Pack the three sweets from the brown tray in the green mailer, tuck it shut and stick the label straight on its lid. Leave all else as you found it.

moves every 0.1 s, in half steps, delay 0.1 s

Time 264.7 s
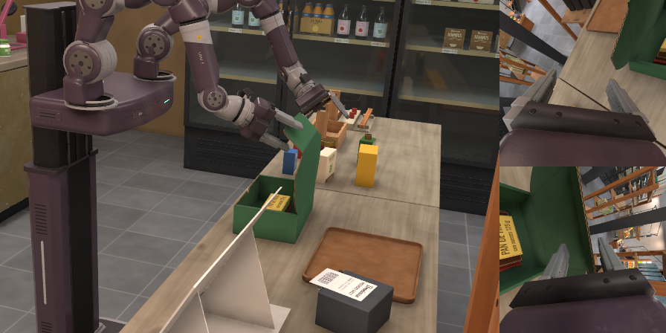C519 R533607627589544516546412487056e452519622 L567618693554558439423563490094e497525727

R451466490500500500538
R431458475503500501500
R428460459508502503500
R452482432512504507500
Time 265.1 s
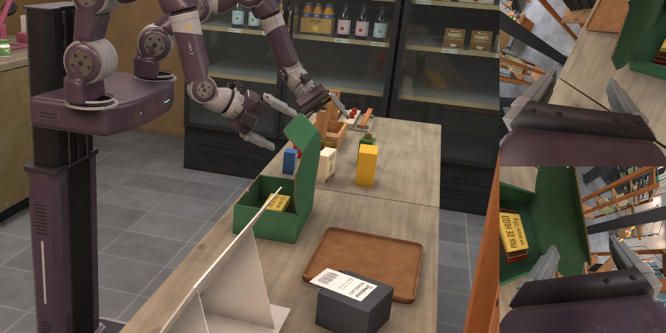C519 R523600623588544516546413485094e442511620 L567618693554558439423563490094e497525727

R485508408519506511500
R511526397520508515500
R523536399520508515500
R528538405520508515500
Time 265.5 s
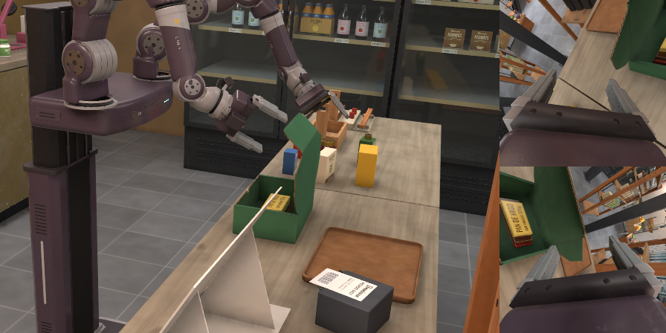C519 R521603605585549519553420472094e445513607 L567618693554558439423563490094e498525727

R532542409519508513500
R539544413519508513500
R541546419519508513500
R538540431517508512500
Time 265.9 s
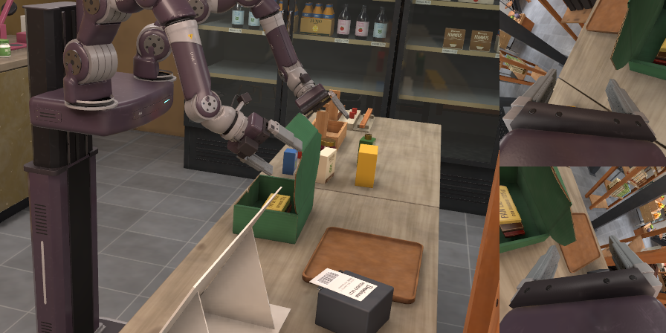C519 R530613584580556523560432457094e452524593 L567618693554558439423563490094e497525727

R529530449512508507500
R516514473506506504500
R503502492
hold
